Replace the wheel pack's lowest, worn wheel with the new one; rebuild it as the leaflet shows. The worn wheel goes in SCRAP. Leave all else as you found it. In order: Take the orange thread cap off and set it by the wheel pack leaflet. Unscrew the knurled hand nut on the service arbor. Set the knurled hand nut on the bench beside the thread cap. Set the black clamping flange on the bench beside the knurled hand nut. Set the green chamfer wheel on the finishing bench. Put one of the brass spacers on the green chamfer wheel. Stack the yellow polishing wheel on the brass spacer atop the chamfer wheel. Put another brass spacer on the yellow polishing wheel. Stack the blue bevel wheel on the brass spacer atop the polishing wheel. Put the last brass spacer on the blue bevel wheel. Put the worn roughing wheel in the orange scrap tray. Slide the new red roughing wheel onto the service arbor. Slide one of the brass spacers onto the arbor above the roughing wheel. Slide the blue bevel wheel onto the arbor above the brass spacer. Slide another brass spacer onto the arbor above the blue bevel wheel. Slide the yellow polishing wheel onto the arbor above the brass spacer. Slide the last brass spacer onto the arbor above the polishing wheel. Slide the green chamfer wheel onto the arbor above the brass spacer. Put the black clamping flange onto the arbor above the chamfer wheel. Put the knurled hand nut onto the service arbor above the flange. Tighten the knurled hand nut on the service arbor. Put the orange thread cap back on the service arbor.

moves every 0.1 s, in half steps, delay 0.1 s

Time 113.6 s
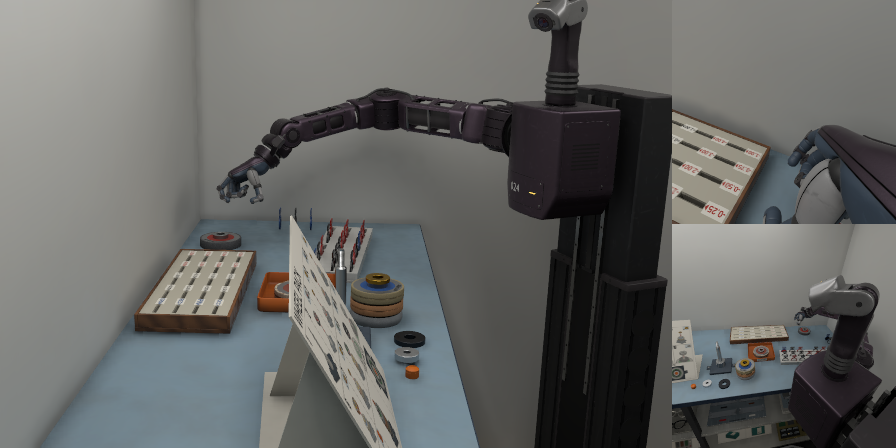C516 R446620719493588453402501518029t513511591i513568591m505537562r492534555l482533550e536570757

R454506589501540503500e493498488
R454520584502540501500
R457542577502536501500
R468566560500530500500
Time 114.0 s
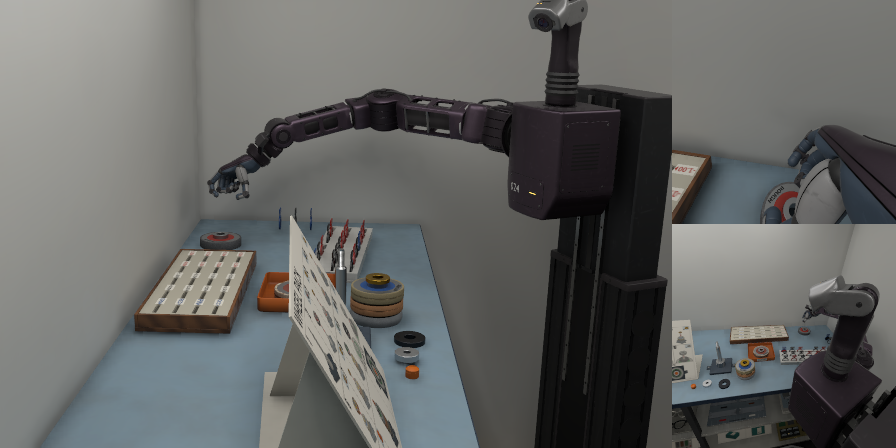C516 R438623733483588456408501539029t513511591i513568591m505537562r492534555l482533550e533572753

R480584539502520501500
R491580520502510501500
R497562505
R502536501
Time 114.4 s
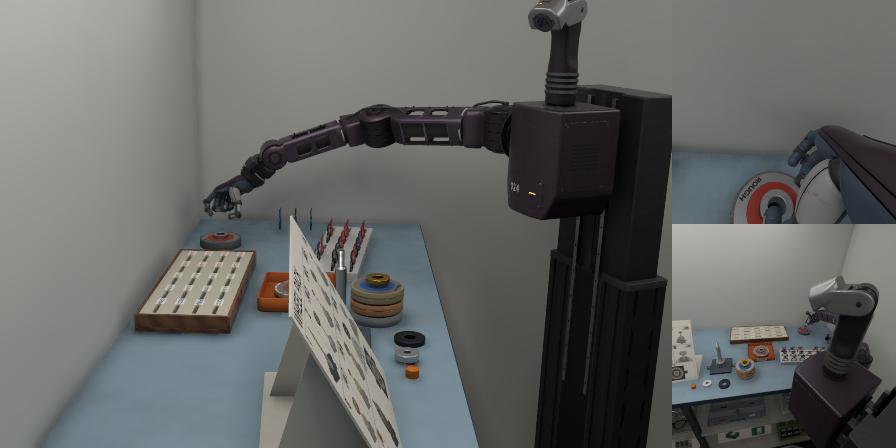C516 R435638739479588458412501547029t513511591i513568591m505537562r492534555l482533550e530581748

R504514497
hold
hold
hold
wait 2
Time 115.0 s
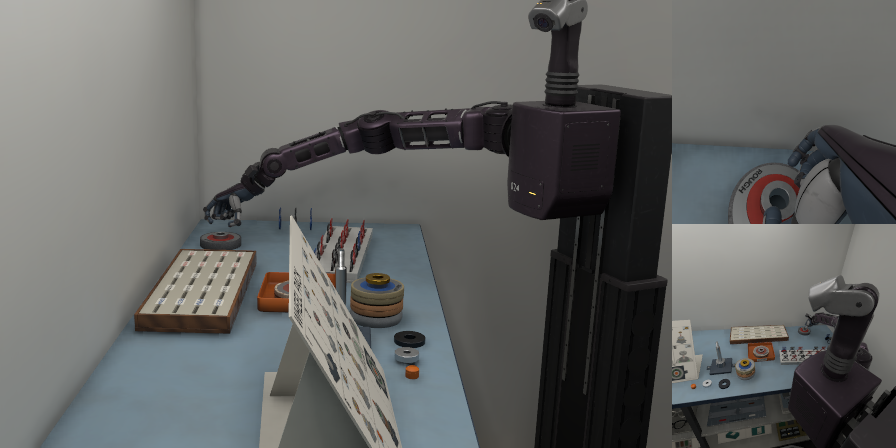C516 R435640739479588458412501547029t513511591i513568591m505537562r492534555l482533550e530582747

R504496497
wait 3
R503506499
R503516499
R503528499
R504534502
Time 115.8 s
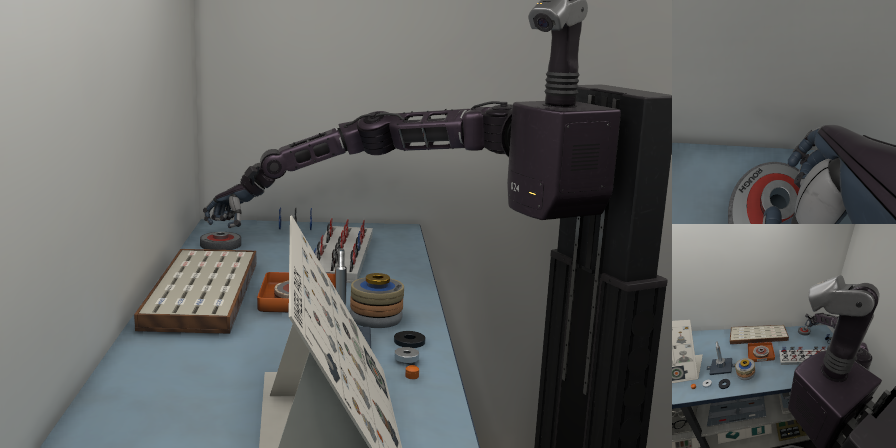C516 R435642739479588458412501547029t513511591i513568591m505537562r492534555l482533550e529585745

R504530502
R504522500t500504500i500495500
R503510499t500506500
R503504499499502502500i500495500
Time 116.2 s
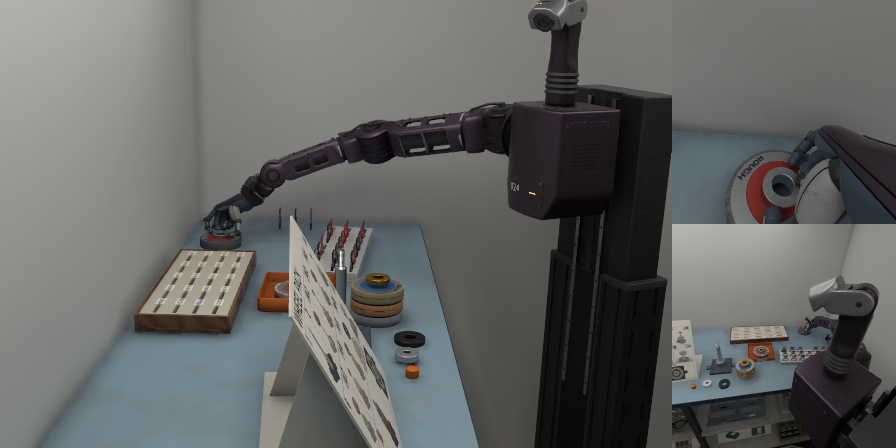C516 R435648739479588458412501547026t514513591i513566591m505537562r492534555l482533550e529589743

Ri501495500
R504502497500500500500t499497500i500495500
Ri500499500
Rt500503499i501496499m500500499r500500499
